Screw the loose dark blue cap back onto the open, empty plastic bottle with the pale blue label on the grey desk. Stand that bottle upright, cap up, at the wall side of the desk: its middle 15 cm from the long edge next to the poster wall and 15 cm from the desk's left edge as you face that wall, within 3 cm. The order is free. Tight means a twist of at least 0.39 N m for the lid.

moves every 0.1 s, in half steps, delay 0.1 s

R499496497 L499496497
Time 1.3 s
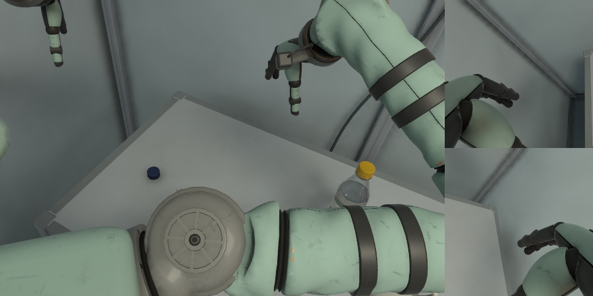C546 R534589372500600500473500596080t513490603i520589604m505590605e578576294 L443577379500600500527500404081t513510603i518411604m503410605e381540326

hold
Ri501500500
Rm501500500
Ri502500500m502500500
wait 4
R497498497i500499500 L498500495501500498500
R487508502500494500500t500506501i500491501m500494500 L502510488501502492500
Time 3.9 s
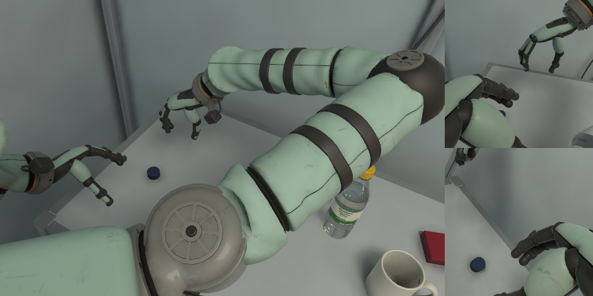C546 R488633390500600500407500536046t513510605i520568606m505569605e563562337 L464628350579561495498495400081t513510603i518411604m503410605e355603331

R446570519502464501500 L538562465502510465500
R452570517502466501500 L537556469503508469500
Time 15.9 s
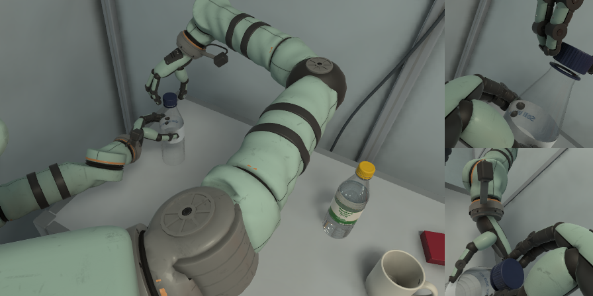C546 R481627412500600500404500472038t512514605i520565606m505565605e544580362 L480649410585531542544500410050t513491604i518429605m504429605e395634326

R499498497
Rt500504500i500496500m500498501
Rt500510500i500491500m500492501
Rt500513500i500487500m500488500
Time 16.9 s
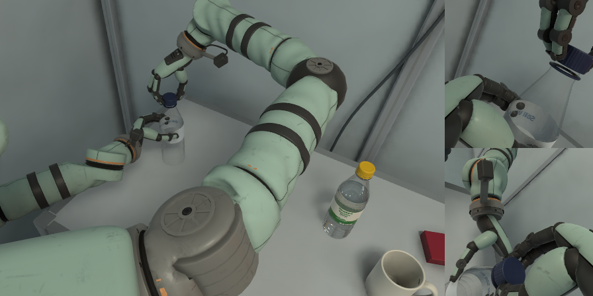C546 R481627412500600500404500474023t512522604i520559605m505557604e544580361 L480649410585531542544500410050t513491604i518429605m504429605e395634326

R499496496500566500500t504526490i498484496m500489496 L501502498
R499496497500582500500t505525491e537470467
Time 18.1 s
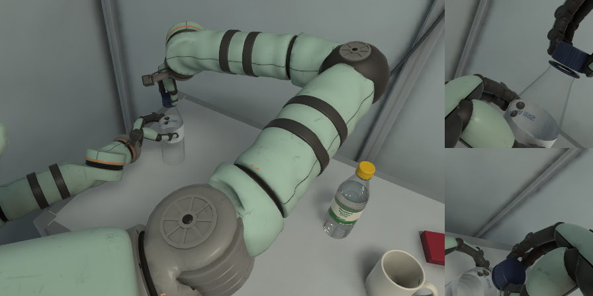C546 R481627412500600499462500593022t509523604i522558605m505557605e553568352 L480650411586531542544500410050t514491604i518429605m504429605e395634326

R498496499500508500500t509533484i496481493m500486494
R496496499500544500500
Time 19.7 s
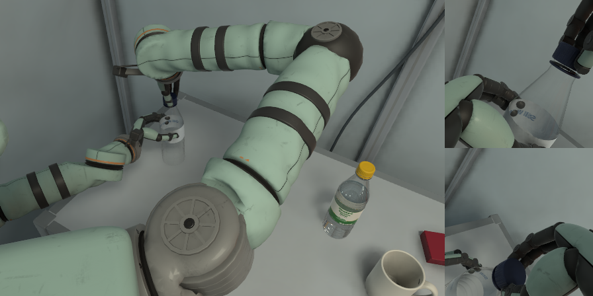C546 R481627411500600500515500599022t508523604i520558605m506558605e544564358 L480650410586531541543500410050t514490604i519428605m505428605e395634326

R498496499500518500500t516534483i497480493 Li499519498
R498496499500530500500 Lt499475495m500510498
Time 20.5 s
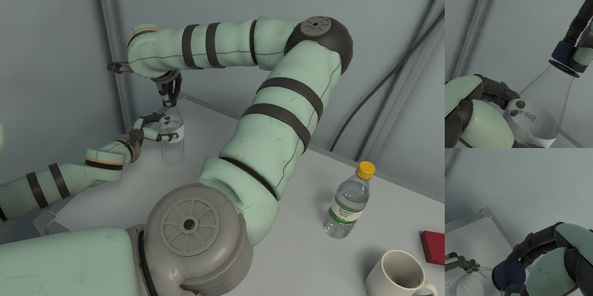C546 R481627411500600500529500596022t508523604i521558605m506558605e541563360 L480650410586531541543500410049t513490604i519428605m505428606e395634326

R498496499500514500500 Lt501470493i498523496
R498496499500510500500
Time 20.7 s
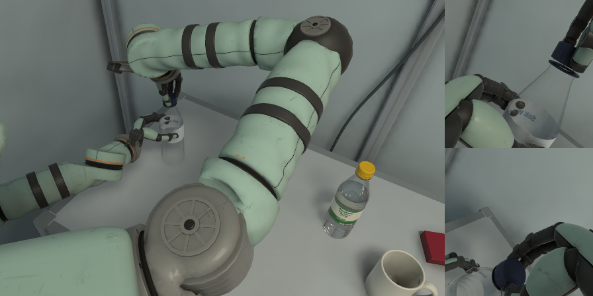C546 R481627411500600500531500595022t508523604i521558605m506558605e540563360 L480650411586531541543500410049t513490604i519428605m505428606e395634326

Lt501472494i499522496m499512497
hold
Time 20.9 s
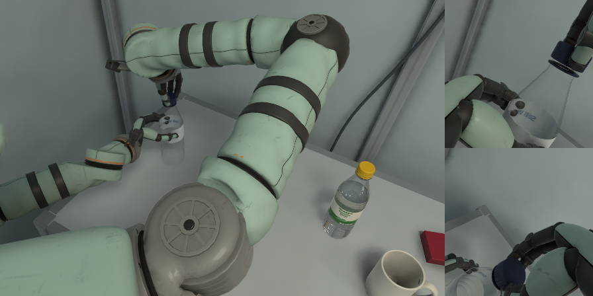C546 R481627412500600500534500594022t509523604i521558605m506558605e540563360 L480650411586531541543500410049t513490604i518428605m505428606e395634326

Rt518534482i496479492 Lt500473495i499521497m499512498
R499496497501506498500
R499496497501510498500 Lt500474495
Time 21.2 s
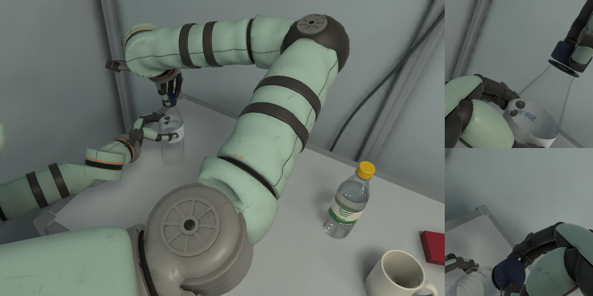C546 R481627412500600500534500594022t509523604i521558605m506558605e540563360 L480650411586531541543500410049t513490604i519428605m504428605e395634326

R498496499498512499500 Lt501474495m499511498
R500496500500510500500 Lt501473495
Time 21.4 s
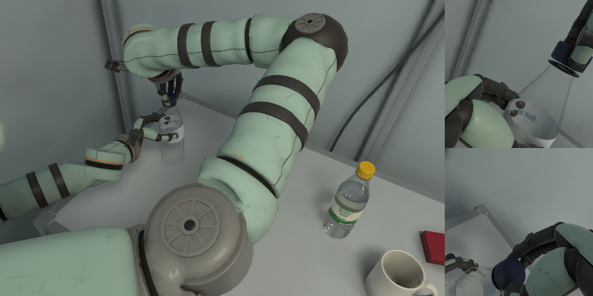C546 R481627411500600500536500593022t509523604i521558605m506557605e539563360 L480650411586531541543500410050t513490604i519428605m504428606e395634326

R500496500500506500500 Lt501472494i498522497m499512498
Lt502471493i498523496
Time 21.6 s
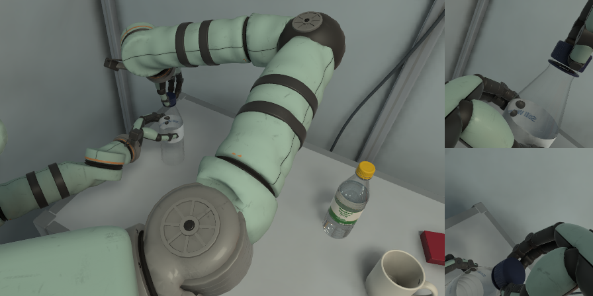C546 R481627412500600500539500592022t509523604i521558605m506557605e538563361 L480650411586531541543500410050t513490604i519428605m504428606e395634326

hold
R499496497500498500500t518532484i496480492m498486494 Lt502470493i498524496m500513497
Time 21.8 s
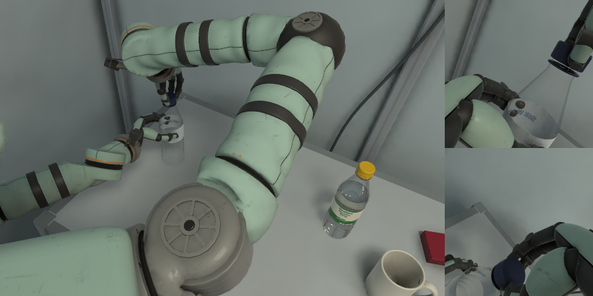C546 R481627412500600499539501592022t509523604i521558605m506557605e538563361 L480650411586531541543500410050t513490604i519428605m504428606e395634326

R499498497500466500500t517528488i496482494m498488495 L499498496
R501498498500436500500t515525491i496484495m499490497 L499496496t501477496i499518498m500510498
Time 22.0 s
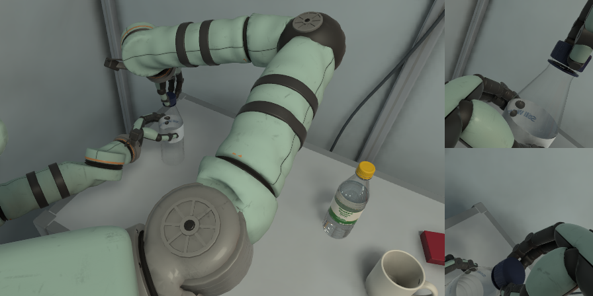C546 R481627411500600499537501593022t509523604i521558605m505557605e539563361 L480650411586531541543500410049t513490604i519428605m504428606e395634326

R501496498500452500500t511518494i497489497m500496499 L501496496500498500500t500492500i500506500m500503500
R501496498502484501500m501498499 Lt500501500i501499500m500499500
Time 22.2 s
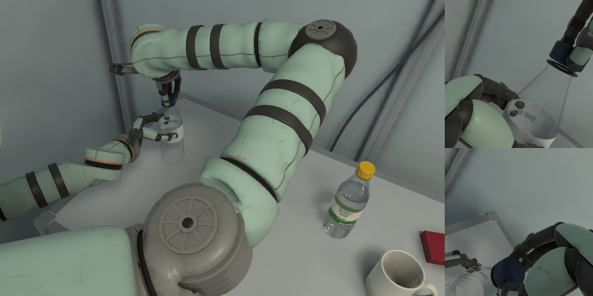C546 R481627411500600499514501599022t514522604i520559605m504555604e544565358 L480650411586531541543500410050t513490604i518428605m504428605e394634326

Ri499487496 Lt500501500i500499500m500499500
Rt505523492i498484495m501495498 Lt500501500i500499500m500498500
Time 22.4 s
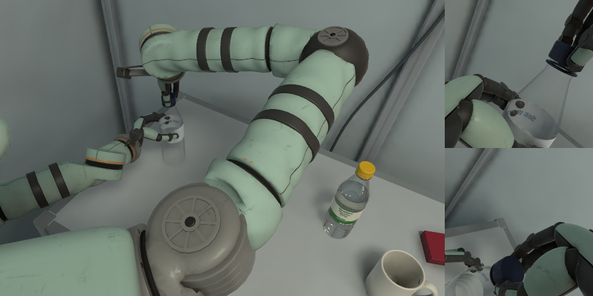C546 R481627412500600500506500600023t516522604i519560606m504555605e546565357 L480650410586531541543500410053t513492604i519427606m504426606e394634326

Rt503528489i498480494m500492497 Lt500501500i500498500m500498500
Rt502532485i498477492m500489496 Lt500505500i500495500m500495500
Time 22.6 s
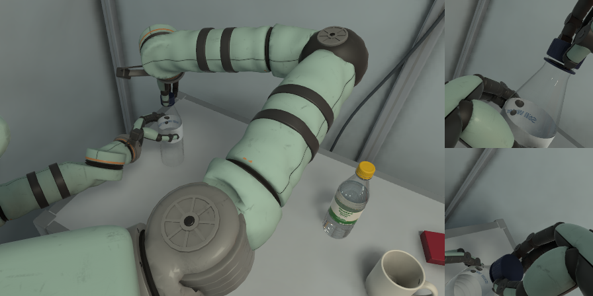C546 R481627412500600500506500600022t519523604i520560606m504555604e546565357 L480650411586531541543500410056t513493604i519425605m504425606e395634326

R501496498500500500500t500532485m500490496 Lt500510500i499491500m500492500
Rt498525490i498480494m500495498 L499496497t500508500i499493500m500494500
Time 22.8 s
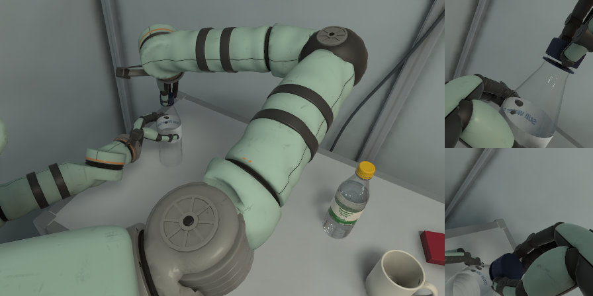C546 R481627412500600500507500600021t520523604i520561606m504554604e546565357 L480650410586531541543500410059t513494604i519423606m504423606e395634326

Rt497521493i497482495m501498499 Lt500504500i499498500m499498500
Rt497520493i497483495 L495496496t500504500i500498500m499498499
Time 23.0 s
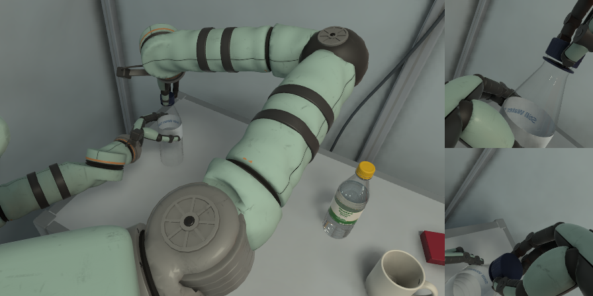C546 R481627412500600500507500600021t520523604i521560606m504554604e546565357 L480650410586531541544500410071t513501604i518417606m504418606e395634326

Rt498519493m501498499 L484492490t500508499i500494499m500493500
R499496497t498518494i498484495 L472484484t500508499m500493500e474518489
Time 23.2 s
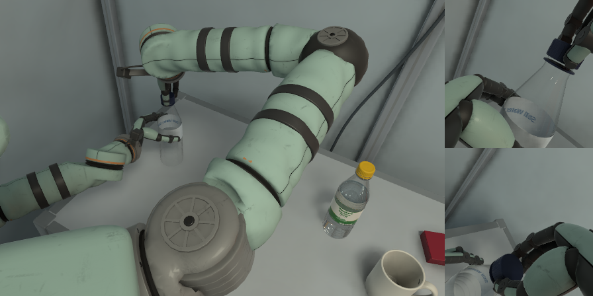C546 R481627412500600500507500600022t517523604i520561606m505555604e546565357 L480650410586531541544500410073t513502604i518417606m503418606e394634326

R502488507500502500500m500496499 L456476474e455522484
R507480517500504500500t500519493i498483495 L447468464e439514487
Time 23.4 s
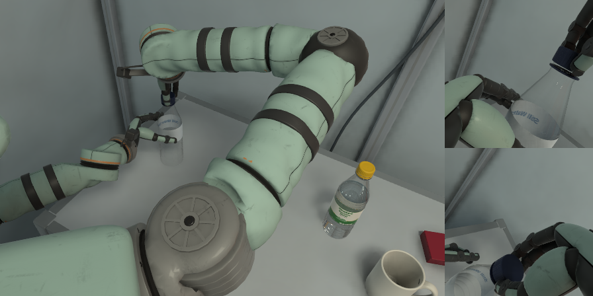C546 R481627412500600500507500600022t516523604i520560606m505556605e546566357 L477648409586531542544500410081t513508604i518412605m503412606e391636325

R514476533500506500500t501521493m500494498 L443456456e433506486
R522476546500506500500 L447450451e435502485
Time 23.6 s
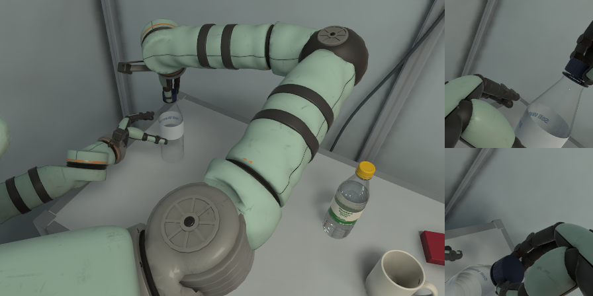C546 R482625414500600500508500600022t514523604i520560605m504556605e546565357 L471645405586531542544500410081t513510603i518412605m503411606e384638323

R528482557501508498500 L460456458e455508484
R531492562501508498500t501523492i498483495 L472468471e477514481
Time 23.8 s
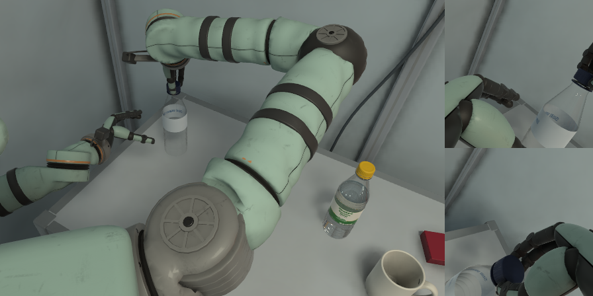C546 R484623419500600499510501599022t514523604i520560605m504556605e545565357 L465640400585531542544500410081t513510603i518412605m503411606e377638321

R528504557502508501500t502526490i497481494m500492497 L486482485e491510488
R522514546502506501500t502529488i497480493m500490496
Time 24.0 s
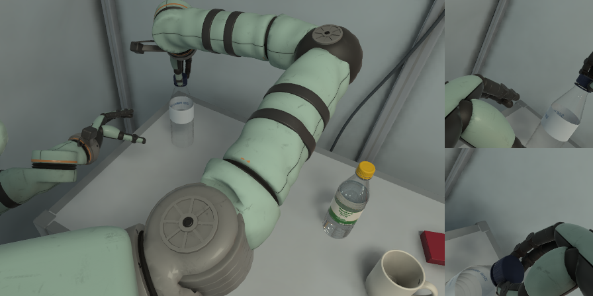C546 R488623426500600499514501599022t514523604i520560605m504556605e544566358 L462636397586531542544500410081t513510603i518412605m503411606e374640319

R514518531503504499500t503530487i497479493
R508514518503504499500
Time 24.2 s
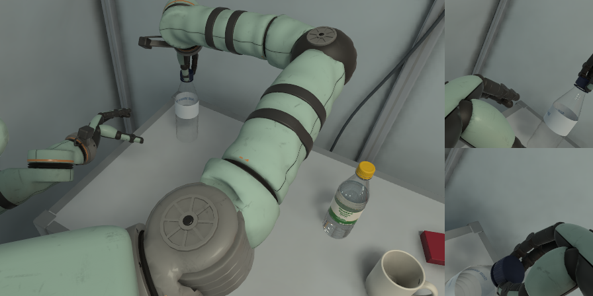C546 R491624432500600499516501599022t513523604i520560605m504556605e543567360 L462636397586531542544500410081t513510603i518412605m503411606e374640318

R503510510t503527489i498481494m501491497
R501506503t503520493i497484495m501494498
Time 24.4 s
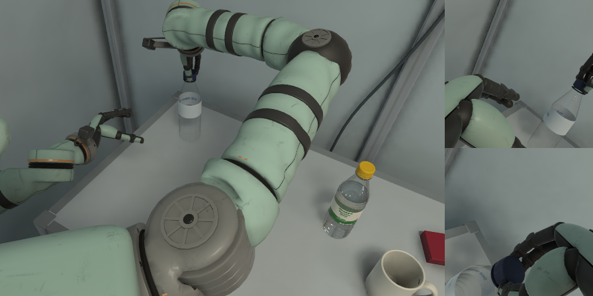C546 R492626434500600499517501598022t512523604i520560605m504556605e542569360 L462636397586531541544500410081t513510603i518412605m503411606e374641318

hold
Rt503521493i497483495
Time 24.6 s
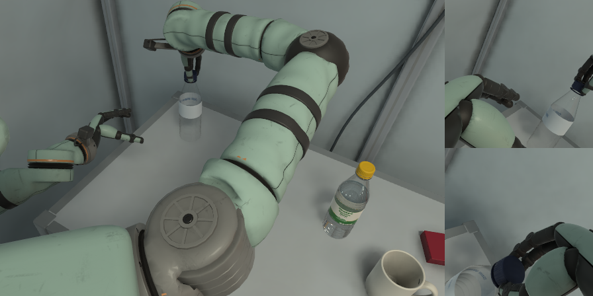C546 R492627435500600499518500598022t512523604i521559605m505556605e542569361 L462636397586531541544500410081t513510603i518412605m503411606e374640318

Rt504524491i498482495m500492498
R498498499t504528488i498480493m500490496
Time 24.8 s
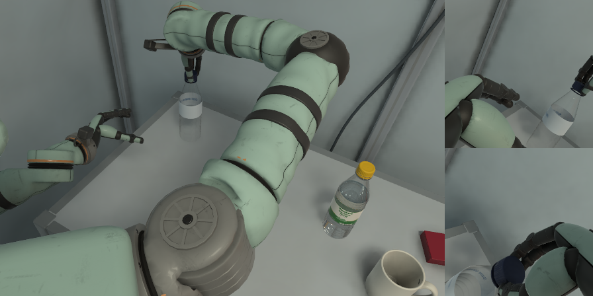C546 R492627435500600500518500598022t512523604i520559605m505556605e542569361 L462636396586531541544500410081t513510603i518412605m503411606e374640318

Rt503523491i498484495m500492497
Rt501508498i499495499m500497499 L497496497
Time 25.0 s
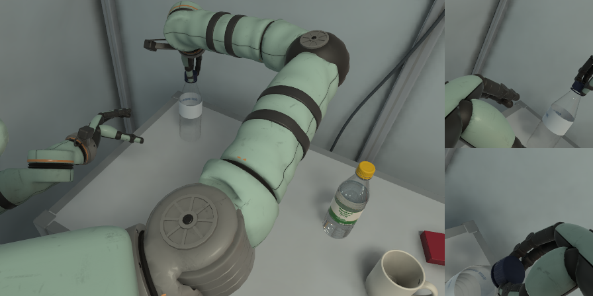C546 R492627435500600500518500598022t512523604i521559605m505556605e542569361 L462636397586531541544500410081t513510603i518412605m503411606e374640318

Rt500499500i499501500m500501500
Rt500499500i499502500m500502500
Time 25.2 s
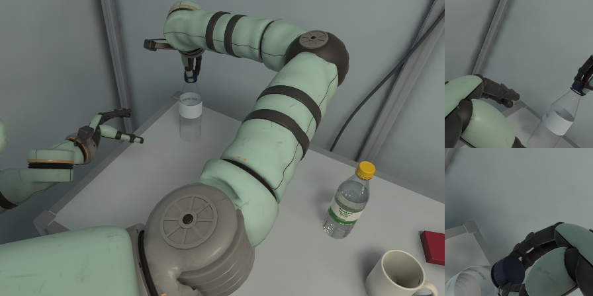C546 R492627435500600500518500598022t511523604i521559605m505556605e542569361 L461636396586531541544500410081t513510603i518412605m503411606e374640318

Rt500498500i499502500m500502500
R499498497t500498500i500502500m500503500
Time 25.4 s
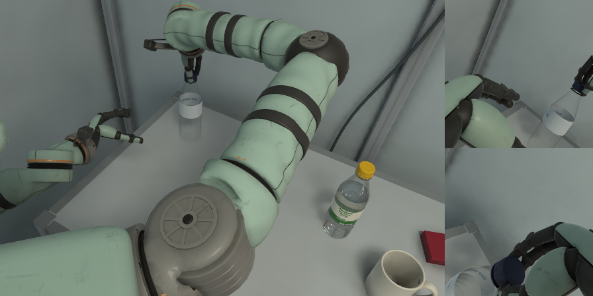C546 R492627435500600500518500598026t511521604i521561605m504557605e542569361 L461636396586531541544500410081t513510603i518412605m503411606e374641318

Rt500493500i500505500m500506500
Rt501492500i500506500m501507500
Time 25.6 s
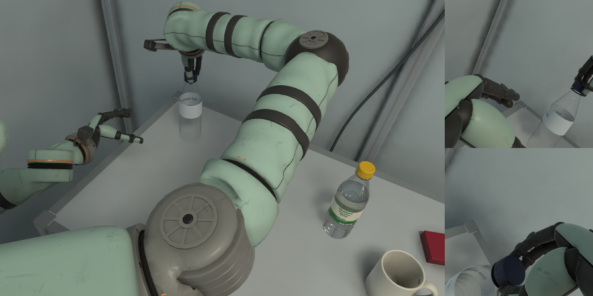C546 R492628435500600500518500598028t511520604i520562605m504559605e542569361 L461636397586531541544500410081t513510603i518412605m503411606e374641318

Rt501494500i500503500
hold
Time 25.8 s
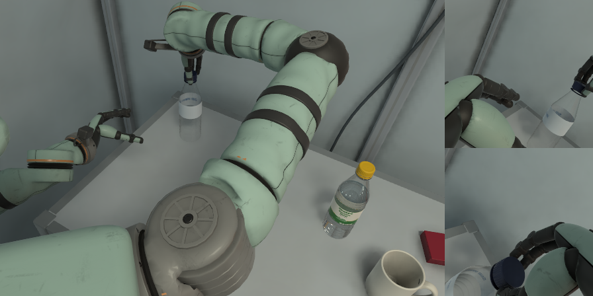C546 R492628435500600500518500598036t511516604i520566605m505563605e542569361 L461636397586531541544500410081t513510603i518412605m503411606e374641318

R499494497t501497500i500501500m500503500
R499486497t501492500i500506500m500508500
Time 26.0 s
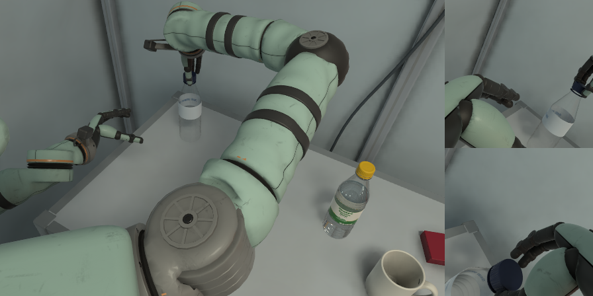C546 R492628435500600500518500598040t512513604i520567605m505565605e542569361 L461636396586531541544500410081t513510603i518412605m503411606e374641318

R499474497t500490500i500509500m500510500
R499456497
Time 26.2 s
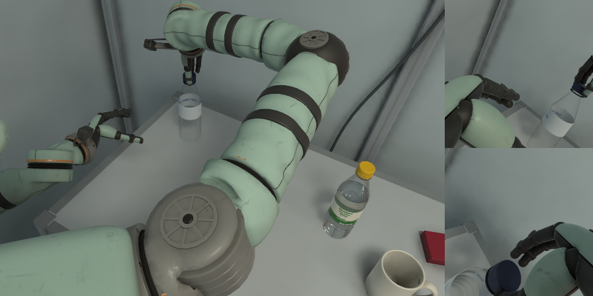C546 R492627435500600500518500598045t513511604i520568605m505568605e542569361 L461636396586531541544500410081t513510603i518412605m503411606e374641318

R499442497
R499430496
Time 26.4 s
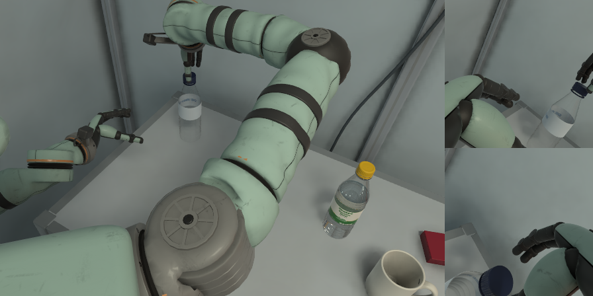C546 R492623435500600500518500598057t512505604i520574606m505575605e542568360 L461636397586531541544500410081t513510603i518412605m503411606e374641318

R499428496e491472497
R499440497
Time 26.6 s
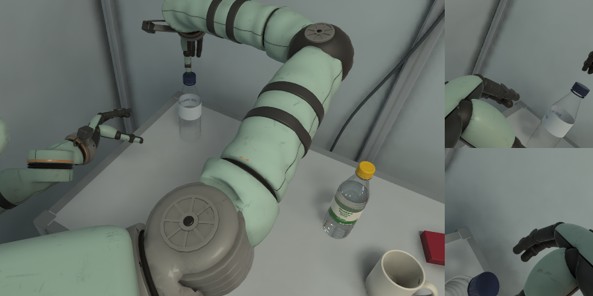C546 R492616435500600500518500598060t512503604i520575605m505576605e542565359 L461636396586531541544500410081t513510603i518412605m503411606e374641318

R497458497
R499478497
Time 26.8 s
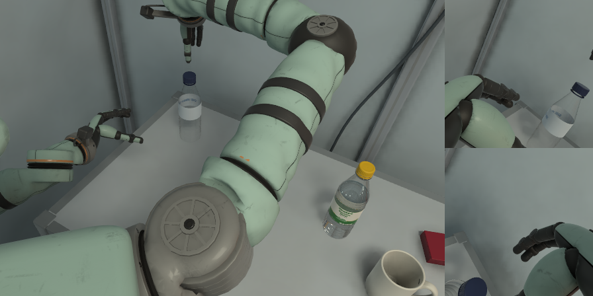C546 R492609435500600500518500598060t512503604i520575605m505576605e541562359 L461636396586531541544500410081t513510603i518412605m503411606e374641318

hold
hold
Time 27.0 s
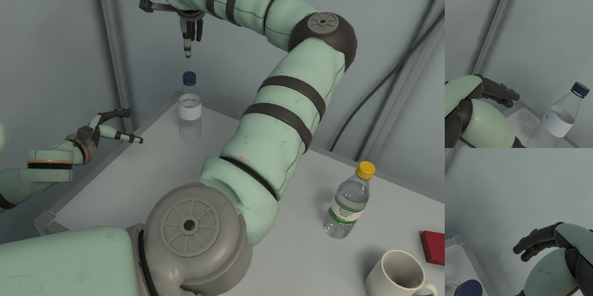C546 R492607435500600500518500598060t512503604i520575605m505576605e541561358 L461636396586531541544500410081t513510603i518412605m503411606e374641318

hold
hold
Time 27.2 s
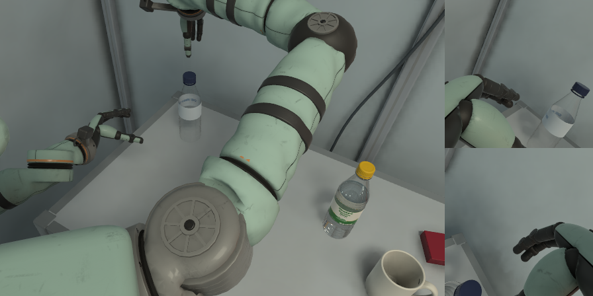C546 R492607435500600500518500598060t512503604i520575605m505576605e541561358 L461636397586531541544500410081t513510603i518412605m503411606e374641318

hold
R497496497
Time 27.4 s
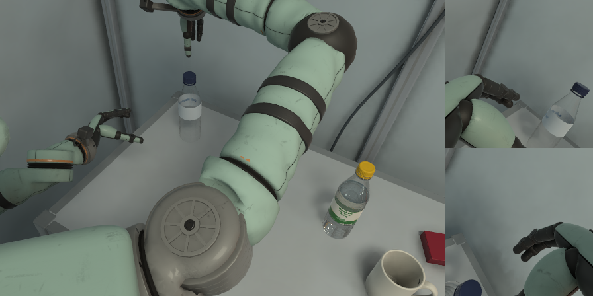C546 R492607435500600500518500598060t512503604i520575605m505576605e541561358 L461636396586531541544500410081t513510603i518412605m503411606e374641318

hold
hold
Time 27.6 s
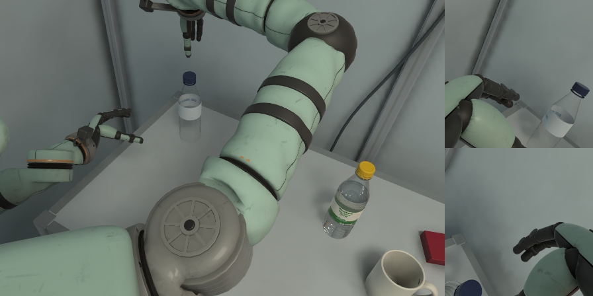C546 R492607435500600500518500598060t512503604i520575605m505576605e541561359 L461636396586531541544500410081t513510603i518412605m503411606e374641318

hold
hold
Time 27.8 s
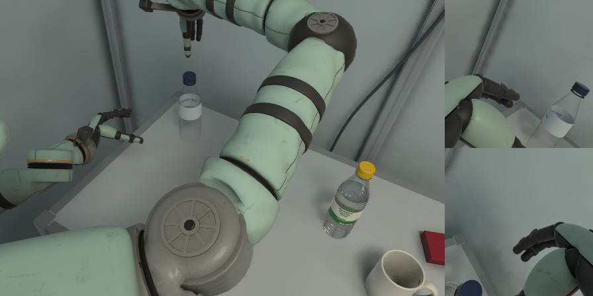C546 R492607435500600500518500598060t512503604i520575605m505576605e541561359 L461636396586531541544500410081t513510603i518412605m503411606e374641318

done
